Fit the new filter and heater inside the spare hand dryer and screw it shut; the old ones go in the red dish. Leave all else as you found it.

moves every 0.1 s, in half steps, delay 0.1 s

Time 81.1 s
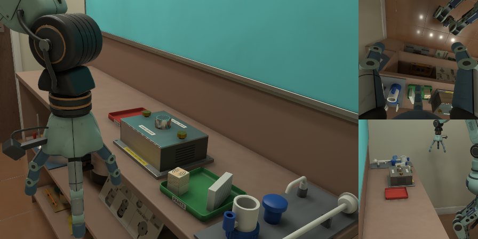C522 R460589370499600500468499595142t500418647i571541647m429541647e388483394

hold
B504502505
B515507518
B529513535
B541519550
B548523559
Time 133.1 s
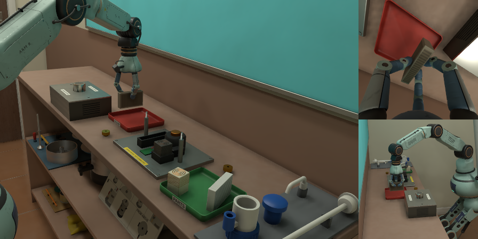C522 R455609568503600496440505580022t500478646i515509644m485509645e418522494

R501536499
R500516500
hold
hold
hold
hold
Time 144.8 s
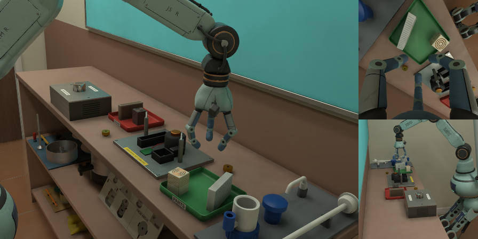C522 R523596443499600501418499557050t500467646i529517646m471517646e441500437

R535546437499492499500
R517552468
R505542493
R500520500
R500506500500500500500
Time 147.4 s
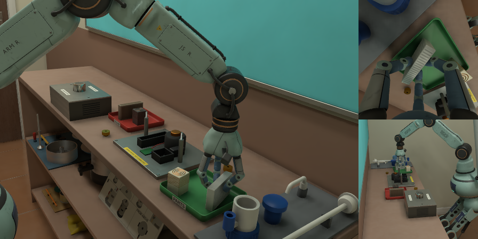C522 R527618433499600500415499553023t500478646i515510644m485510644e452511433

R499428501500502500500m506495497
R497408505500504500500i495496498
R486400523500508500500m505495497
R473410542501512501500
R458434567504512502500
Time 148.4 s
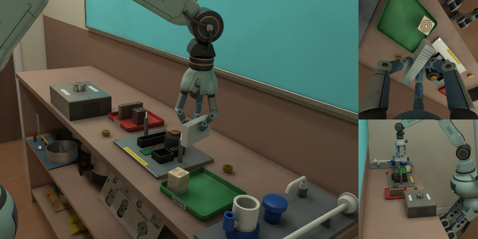C522 R511589460499600504424496565020t500479646i513510644m487510644e433495440

R442500594505510503500
R440500596505510503500
R440500596505510503500
R442502594505510503500
R443510593505510503500
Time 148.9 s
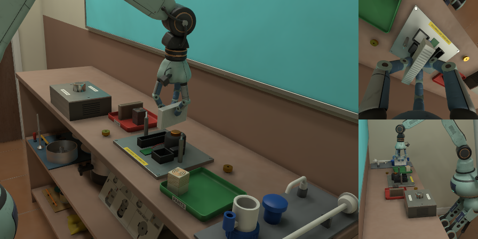C522 R495589486498600509431492572020t500478646i513510644m487510644e425491446

R445524589505510503500
R456552574505512503500
R468576555505512503500i498495498
R481576530504510502500
R494560511501506501500
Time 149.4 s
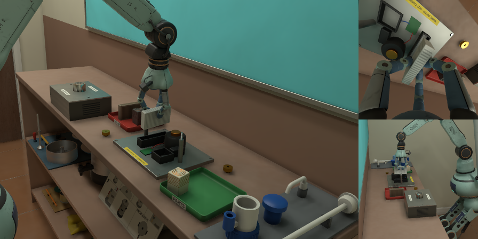C522 R483602506497599512439488578020t500478646i513510644m487510644e424493454

R499534501
R500512500
R500500500
hold
hold
R501506499501502501500
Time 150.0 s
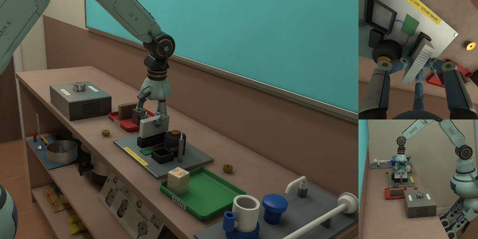C522 R483608506496599513440488579020t500478646i513510644m487510644e427496456

R503514500
R503516500
R500512500
R499506496
R501502492
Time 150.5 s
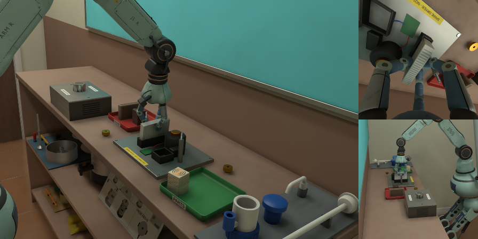C522 R483611506496599513441487580020t500478646i513510644m488510644e428497457

R501502492
R500504497
R500508503496500498500
R500512506492500497500
R497516508486500494500
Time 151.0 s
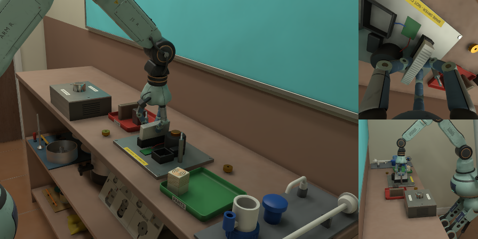C522 R483612505497599512441489580020t500478646i512510643m488510643e428497457

R497520511482502492500
R495522512481502493500
R497518511485500495500
R498510507492500497500t500508497i497495498
hold
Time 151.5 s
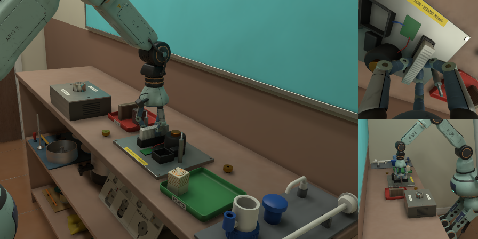C522 R482617508502600497441503581019t500479646i513510643m488510643e429501463

hold
Rt500506498i498497499m502496499
Rt500502500i499499500m501499500
Rt500499500i501500500m499501500
Rt500497500i503501500m497501500
Rt500495499i505502500m495502500
Rt500489500i514506502m485506502
Ri513505502m486505502
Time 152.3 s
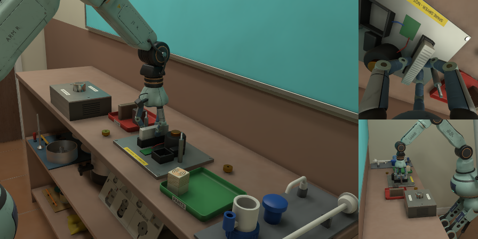C522 R482617508502600497441504581025t500475646i515511643m486512644e429501464

Rt500494501i510504502m489504502
R500500500i505502501
Ri503501501m497501501
R500496500
R500472500
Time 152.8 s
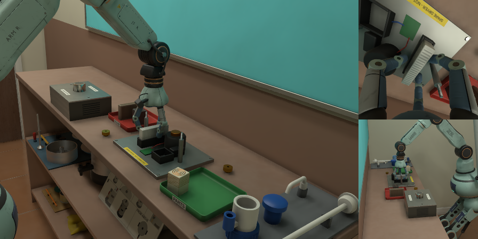C522 R482617508502600497441504581050t500466647i528517646m472517646e429501464

R502446496
R506428476500496500500
R514428450499490501500t500498500i503501500m497501500
R524454422500490503500
R534484403501492501500
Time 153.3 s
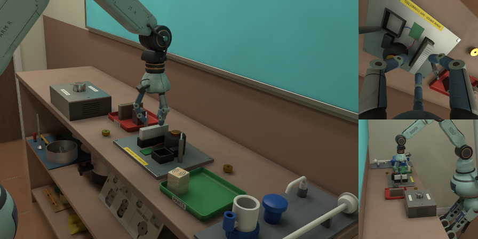C522 R484603502502600497438504579052t500466647i529517646m471517646e424495457

R536498393501492501500
R535500392500490500500
R535500392500490500500
R535502392500492503500
R536502390499492501500
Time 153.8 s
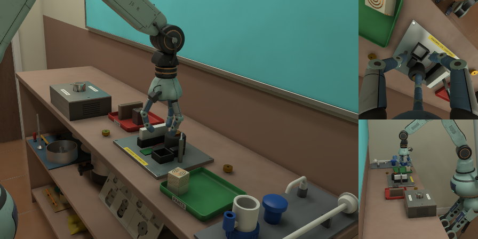C522 R493601475501600499432501573056t500464647i531518646m469518646e425491446

R536502393500492500500
R535504394500490500500
R533512401500490500500
R522528432500494500500
R510540467500496500500
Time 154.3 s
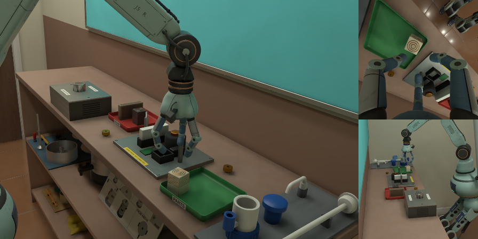C522 R502603446500600500426500567056t500464647i531518646m469518646e429492437

R502530487
R500510497
hold
hold
R501500501
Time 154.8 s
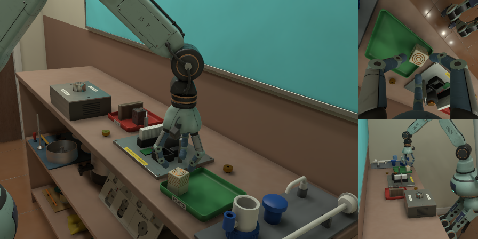C522 R503608441500600501425499566056t500464647i531518646m469518646e433494436

hold
R500504500
R499520501
R497536503
R497542503
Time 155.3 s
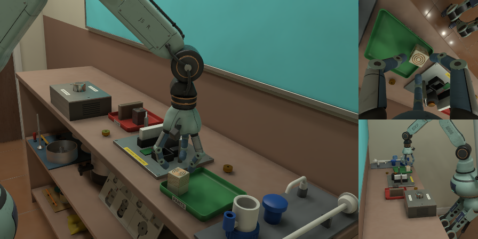C522 R503610441500600500425500566056t500464647i531518646m469518646e434494436

R500538500
R500524500
hold
hold
Rt500506500i495498500m505497500
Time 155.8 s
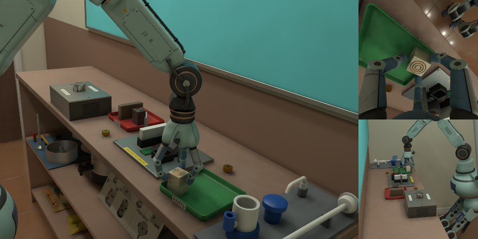C522 R503618442500600500425500566056t500464647i531518646m469518646e437497437

Rt500512500i490494500m510494500
Rt500512500i490494500m510494500
Rt500501499i499499499m502499499
Rt500503497i493496496m507496496
Rt500509495i487493493m513493493
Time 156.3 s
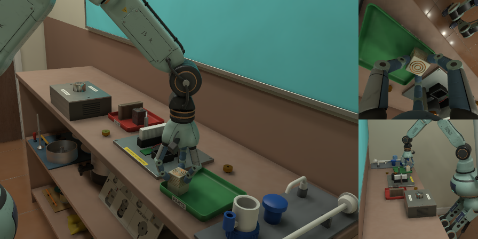C522 R503618442500600500425500566044t500471647i527515647m474515647e437497437

R500498500t500512496i484492494m515492494
R500480500t500511496
R499458501
R495432510500504500500
R490418525503510500500
